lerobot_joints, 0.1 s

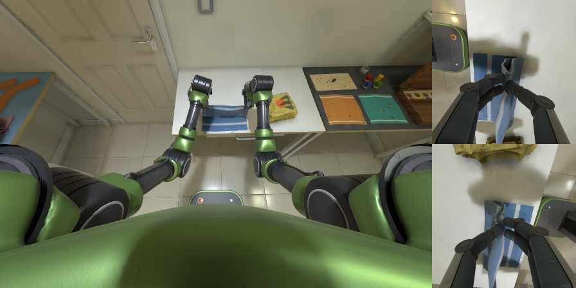R joints -2 21 94 8 -76 169, 650 -182 914, 0 0 -100, -97 -24 0, 0, tips 0 -10 145, 12 7 147, -12 5 147. L joints -18 24 90 -13 -76 -162, 644 61 913, 0 0 -100, 100 2 0, 0, tips 0 11 145, 12 -5 146, -12 -7 146. Torso joints 619. Base. Head 0 66. Camera 94 -1 1602, 40 0 -91, 0 -100 0
{"right_j1.pos": -2.5, "right_j2.pos": 21.3, "right_j3.pos": 94.0, "right_j4.pos": 7.7, "right_j5.pos": -75.7, "right_j6.pos": 169.1, "right_grip.pos": 0, "right_thumb_x.pos": 0.0, "right_thumb_y.pos": -9.6, "right_thumb_z.pos": 145.5, "right_index_x.pos": 11.5, "right_index_y.pos": 6.9, "right_index_z.pos": 147.0, "right_middle_x.pos": -11.5, "right_middle_y.pos": 5.5, "right_middle_z.pos": 147.2, "left_j1.pos": -18.3, "left_j2.pos": 24.1, "left_j3.pos": 89.6, "left_j4.pos": -12.8, "left_j5.pos": -75.7, "left_j6.pos": -161.6, "left_grip.pos": 0, "left_thumb_x.pos": 0.0, "left_thumb_y.pos": 10.6, "left_thumb_z.pos": 144.8, "left_index_x.pos": 11.5, "left_index_y.pos": -5.1, "left_index_z.pos": 146.3, "left_middle_x.pos": -11.5, "left_middle_y.pos": -6.8, "left_middle_z.pos": 146.4, "t1.pos": 619.5, "forward.pos": 0.0, "left.pos": 0.0, "turn_left.pos": 0.0, "pan.pos": -0.1, "tilt.pos": 66.0}

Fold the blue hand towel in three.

{"right_j1.pos": -2.5, "right_j2.pos": 18.6, "right_j3.pos": 95.4, "right_j4.pos": 7.7, "right_j5.pos": -74.5, "right_j6.pos": 169.0, "right_grip.pos": 0, "right_thumb_x.pos": 0.0, "right_thumb_y.pos": 18.7, "right_thumb_z.pos": 129.3, "right_index_x.pos": 11.5, "right_index_y.pos": -14.8, "right_index_z.pos": 135.5, "right_middle_x.pos": -11.5, "right_middle_y.pos": -17.4, "right_middle_z.pos": 134.8, "left_j1.pos": -18.7, "left_j2.pos": 21.5, "left_j3.pos": 91.0, "left_j4.pos": -13.2, "left_j5.pos": -74.7, "left_j6.pos": -160.9, "left_grip.pos": 0, "left_thumb_x.pos": 0.0, "left_thumb_y.pos": -16.0, "left_thumb_z.pos": 129.8, "left_index_x.pos": 11.5, "left_index_y.pos": 15.5, "left_index_z.pos": 135.1, "left_middle_x.pos": -11.5, "left_middle_y.pos": 14.5, "left_middle_z.pos": 135.0, "t1.pos": 619.5, "forward.pos": 0.1, "left.pos": 0.0, "turn_left.pos": 0.0, "pan.pos": -0.1, "tilt.pos": 66.0}
